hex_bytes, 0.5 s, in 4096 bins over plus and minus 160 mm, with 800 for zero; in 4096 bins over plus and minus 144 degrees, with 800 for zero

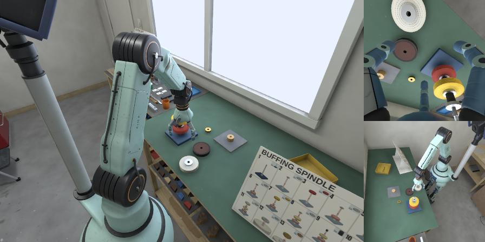R -28 663 772, 0 100 1, -63 -1 78, 115, tips 0 -66 147, 57 33 146, -57 33 147. Base. Camera 824, -4 61 79, 100 6 0

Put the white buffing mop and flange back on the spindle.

9F64D8BA47FE8036BD2F4800800800800800800800800800800800800
